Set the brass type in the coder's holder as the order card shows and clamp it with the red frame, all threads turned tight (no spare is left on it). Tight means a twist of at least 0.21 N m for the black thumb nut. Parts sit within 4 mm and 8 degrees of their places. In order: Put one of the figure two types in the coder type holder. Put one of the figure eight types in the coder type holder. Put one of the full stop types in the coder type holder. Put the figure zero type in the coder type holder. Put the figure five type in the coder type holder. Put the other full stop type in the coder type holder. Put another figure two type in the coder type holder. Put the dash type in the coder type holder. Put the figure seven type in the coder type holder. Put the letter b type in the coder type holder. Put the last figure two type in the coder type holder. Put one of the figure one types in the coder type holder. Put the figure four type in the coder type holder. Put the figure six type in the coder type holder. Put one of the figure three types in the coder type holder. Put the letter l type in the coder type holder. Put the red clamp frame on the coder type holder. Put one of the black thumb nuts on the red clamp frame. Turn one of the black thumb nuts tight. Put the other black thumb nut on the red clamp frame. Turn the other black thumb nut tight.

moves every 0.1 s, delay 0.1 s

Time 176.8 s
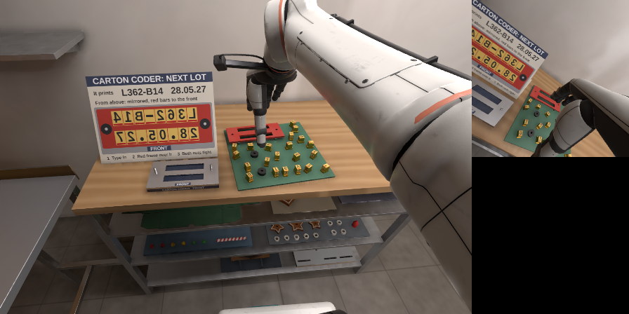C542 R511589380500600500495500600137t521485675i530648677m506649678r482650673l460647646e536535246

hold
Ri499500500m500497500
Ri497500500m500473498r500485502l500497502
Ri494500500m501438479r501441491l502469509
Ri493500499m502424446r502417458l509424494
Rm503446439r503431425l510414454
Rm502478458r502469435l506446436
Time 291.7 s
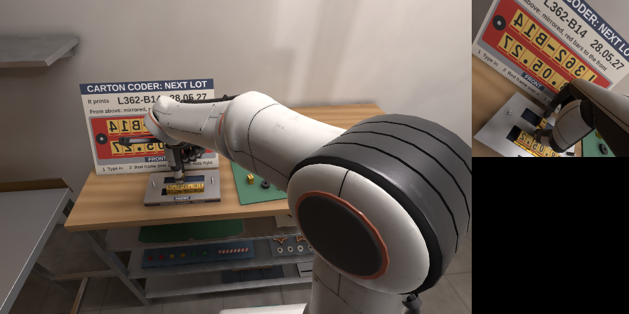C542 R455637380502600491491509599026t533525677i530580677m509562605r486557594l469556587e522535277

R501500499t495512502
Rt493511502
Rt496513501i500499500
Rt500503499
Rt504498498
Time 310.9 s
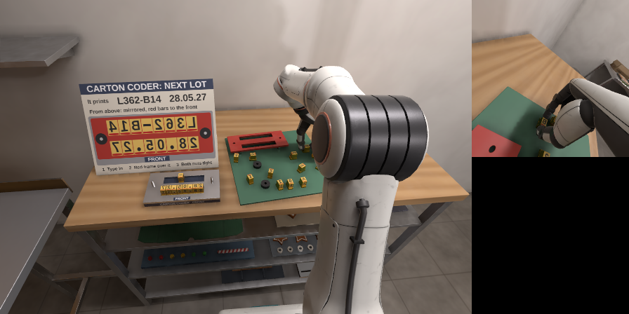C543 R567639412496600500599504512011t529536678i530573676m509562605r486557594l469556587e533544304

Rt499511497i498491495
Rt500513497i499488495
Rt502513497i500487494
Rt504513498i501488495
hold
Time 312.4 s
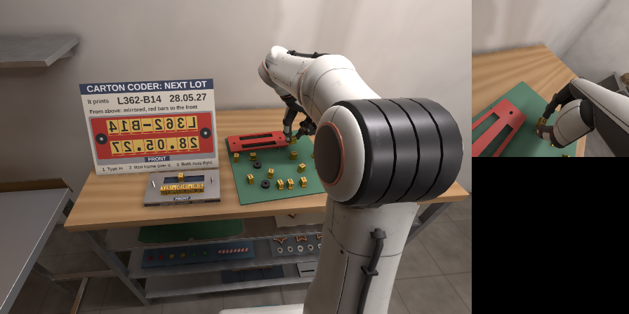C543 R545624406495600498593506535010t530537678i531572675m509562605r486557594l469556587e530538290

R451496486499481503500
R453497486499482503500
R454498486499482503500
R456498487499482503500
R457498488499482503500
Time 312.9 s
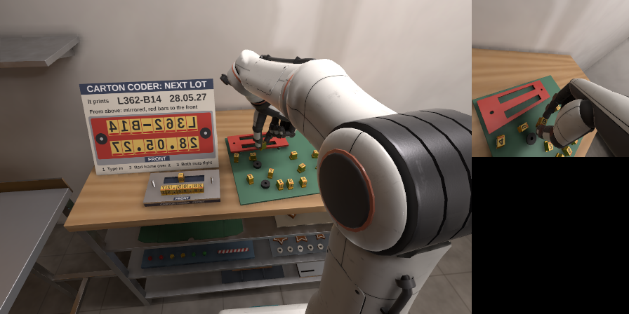C542 R519623399493600494575509566010t530537678i531572675m509562605r486557594l469556587e528535280

R459499488499482502500
R459499488498482502500
R457500487498481503500
R457500488499482503500
R455501487499481502500
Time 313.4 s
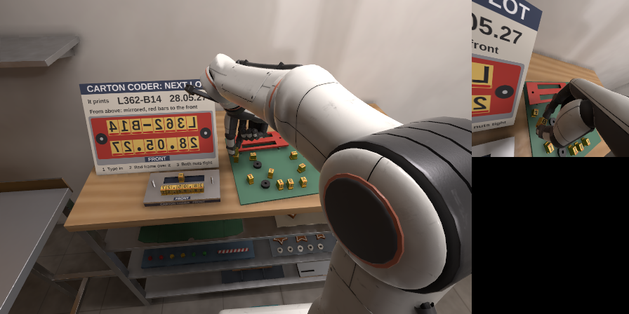C543 R497623393494599489550512586010t530537678i531572675m509562605r486557594l469556587e527535276

R454502487498481502500
R452503487498482502500
R451504487498482502500
R451504486498482502500
R451505486498483502500
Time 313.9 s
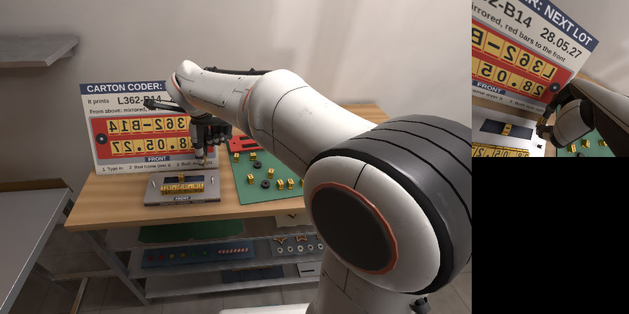C542 R471625386498599484517516597010t530537678i531572675m509562605r486557594l469556587e524535276

R453506487498484502500
R462505490498487502500
R474503493498492501500
R487501496499496502500
hold
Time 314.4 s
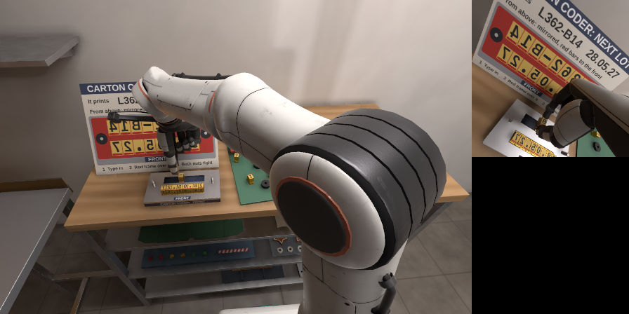C543 R450628380502598481493519598010t530537678i531572675m509562605r486557594l469556587e518537281

hold
hold
hold
hold
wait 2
R501503499499500498500
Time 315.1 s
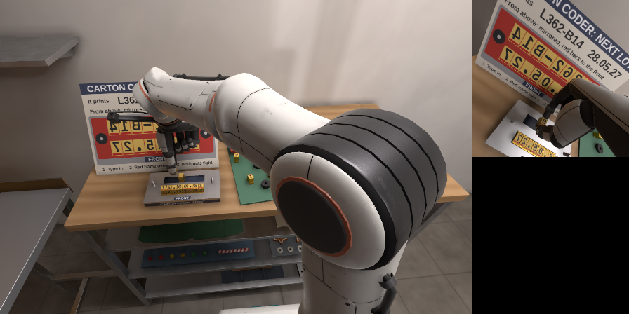C542 R450628381501598481493519598010t530537678i531572675m509562605r486557594l469556587e519537281

R501507499498500496500
R500512499
R501514500499500499500
R502512499
R501509499
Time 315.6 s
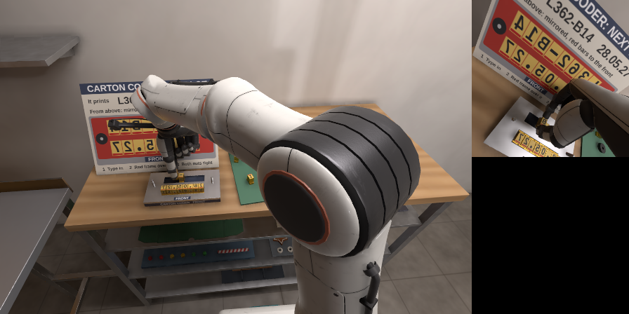C543 R450634380505597478494522597010t530537678i531572675m509562605r486557594l469556587e516538284

R501505500
R501502501
R501500501
R501499501
R502500500502500501500
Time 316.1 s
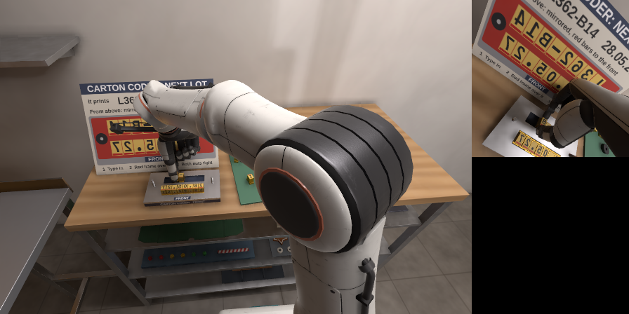C542 R450636381504597478494522597010t530536678i531572675m509562605r486557594l469556587e516538284

R502500499505500501500
R503500498507500500500
R502500497507500500500
R502500497506500501500
R501500497505500501500
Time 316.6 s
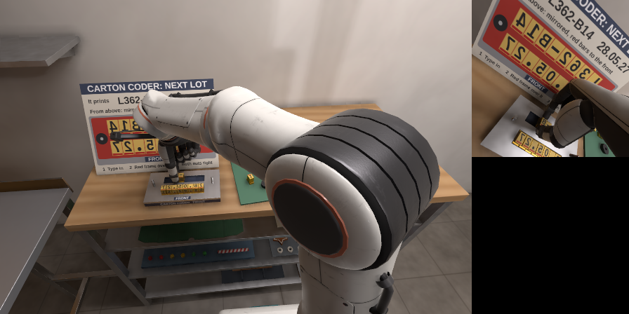C542 R451637380504599487494513599010t530536678i531572675m509562605r486557594l469556587e518537281

hold
R501499499
hold
hold
Rt502491500i501510503
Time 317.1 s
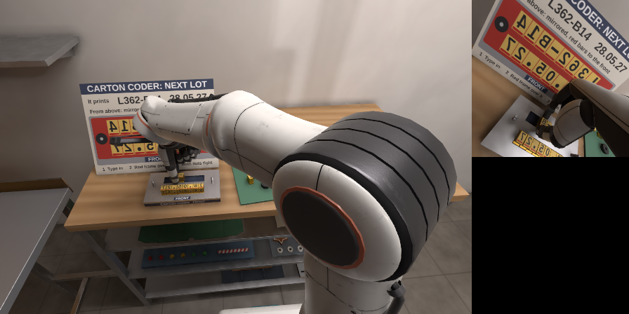C542 R451637380503599490494510599010t530536678i531572675m509562605r486557594l469556587e519536279

Rt503486499
Rt503482499i500509502
Rt500495499i500504501
Rt497506500i499500500
Rt495515501i500498500
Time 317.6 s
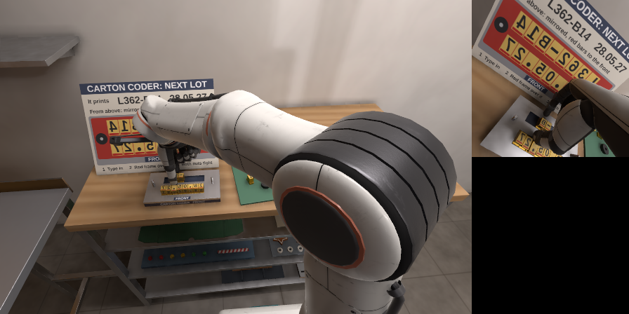C542 R451637380503599490494510599026t532525677i531582678m509562605r486557594l469556587e519536279

Rt494515501
Rt498507500i500499500
Rt501500499i499500500
Rt504495498
Rt505492498
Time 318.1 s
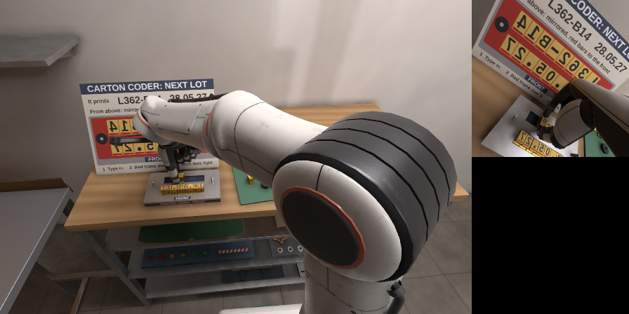C542 R451637380503599490494510599015t528535677i531580678m509562605r486557594l469556587e519536279

Rt504493499
R501497500t500499500
R501489500t497503501
R502479499500501500500t497504501
R508477499501507500500t498503501
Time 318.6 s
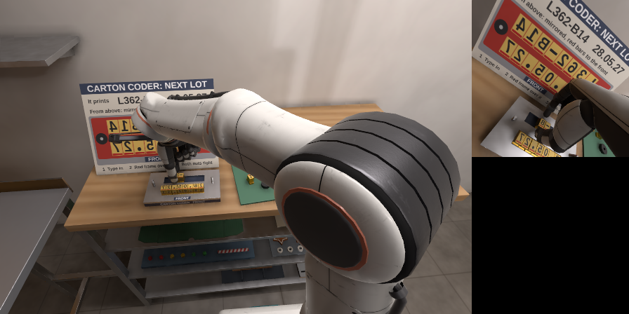C543 R451634380503599490494510599019t530531676i530580678m509562605r486557594l469556587e519536278

R512481500501514500500
R515488500500517500500
R516494500500518500500
R517496500500519499500
R516497500500519499500
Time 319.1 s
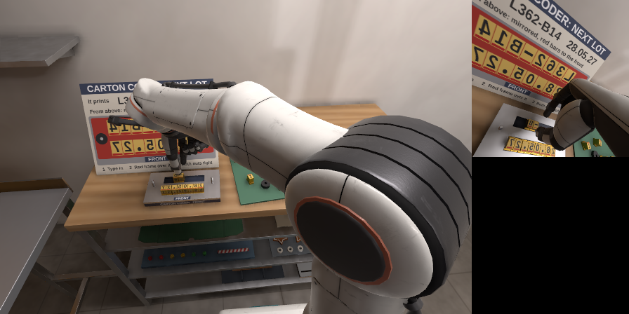C542 R458626380499600491526509596017t529533677i530580678m509562605r486557594l469556587e521536276

R515498500500518499500
R516498500500518499500
R515498500500518499500
R515499500500519499500
R515499500500519499500
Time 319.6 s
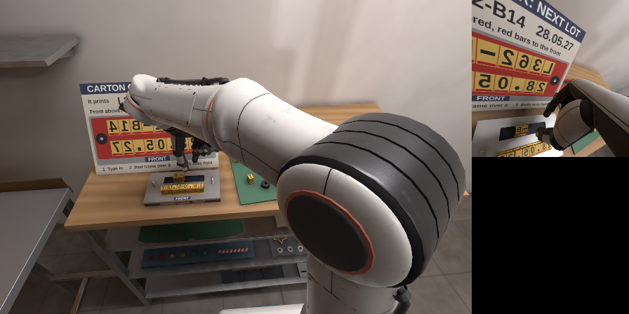C542 R465625380496600492554509583017t529533677i530580678m509562605r486557594l469556587e520536278

R515499500500519499500
R515499500500519499500
R515500500500518499500
R514499500500518499500
R514499500500519499500
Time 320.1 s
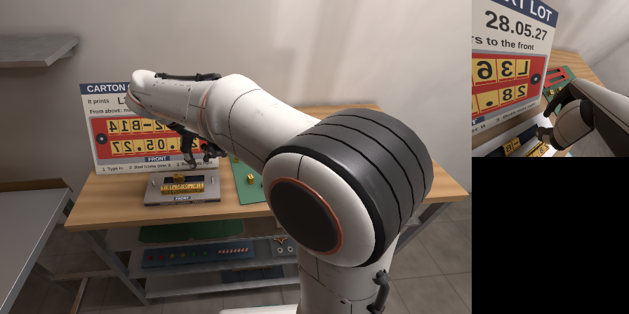C542 R474625381494600495583508556017t529533677i530580678m509562605r486557594l469556587e516537282

R513500499500519499500
R513500499499518499500
R513499500499518499500
R514499500500519499500
R513500500500519499500
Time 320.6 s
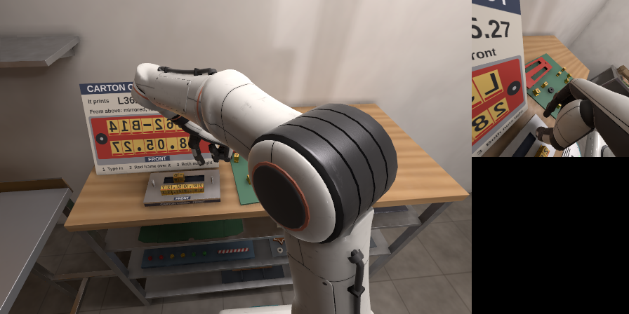C542 R480625381493600497597508523017t529533677i530580678m509562605r486557594l469556587e514539288

R513500500500518499500
R513500500500518499500
R512499499500518500500
R512499499499519500500
R512499500499519500500
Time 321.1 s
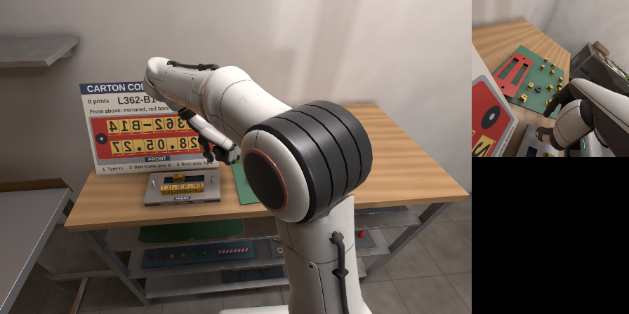C542 R486625381493600500599507487017t529533677i530580678m509562605r486557594l469556587e512542294

R513500500500519499500
R513500499500518499500
R513500499499518500500
R513501499499518500500
R513500500500518500500
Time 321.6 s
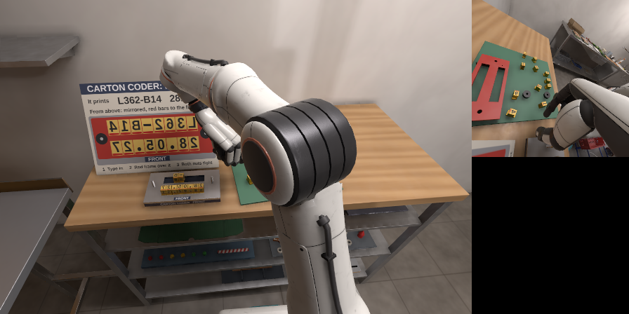C543 R493625381494600502588506453017t529533677i530580678m509562605r486557594l469556587e513545300

R512500499500518499500
R513501499500519499500
R513501500500519500500
R514501500499518500500
R514500499499518500500
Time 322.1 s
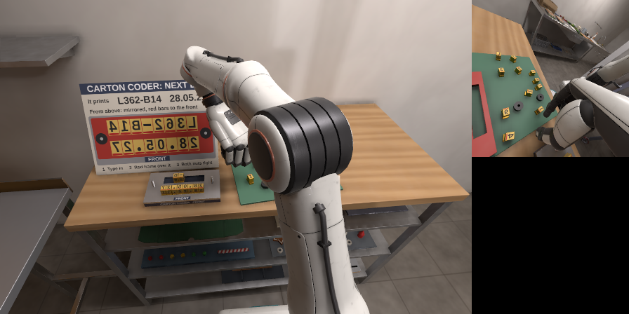C543 R499626381496600504568506427017t529533677i530580678m509562605r486557594l469556587e514546304

R514501499500518500500
R514501499500518500500
R514501500500519500500
R514501500500519500500
R515502499499518500500
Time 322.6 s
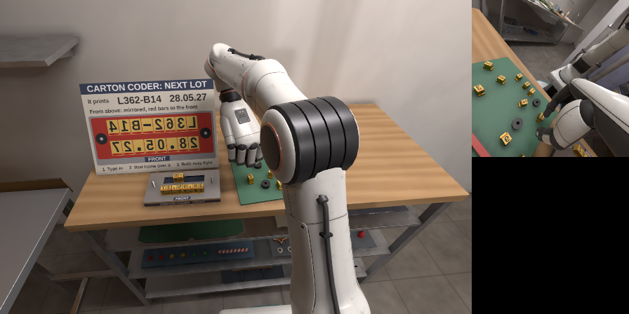C543 R506626381498600505538505408017t529533677i530580678m509562605r486557594l469556587e518548308

R515502499499518500500
R514501499500518500500
R514501499500518500500
R515502500500518500500
R516503500500518500500
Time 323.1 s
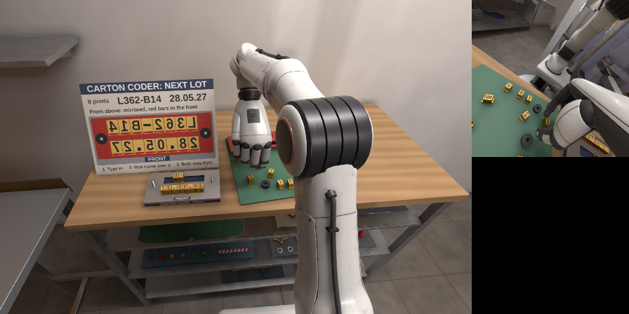C543 R515628381500600504500504400017t529533677i530580678m509562605r486557594l469556587e525549311

R516503500500518500500
R515502499500517500500
R512502500500514500500
R508501500500509501500
R505500499500505501500
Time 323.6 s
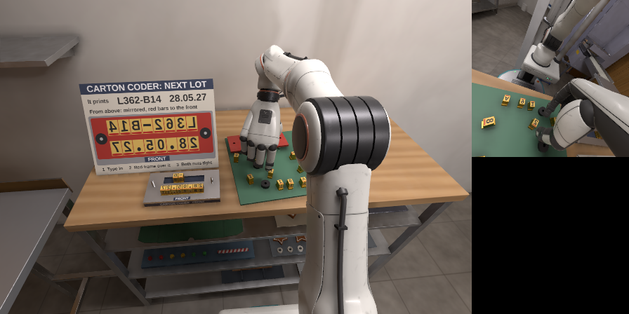C543 R522630382501600503472503404017t529533677i530580678m509562605r486557594l469556587e530549311

hold
hold
hold
R503504499501500499500
R506509498
R505513498
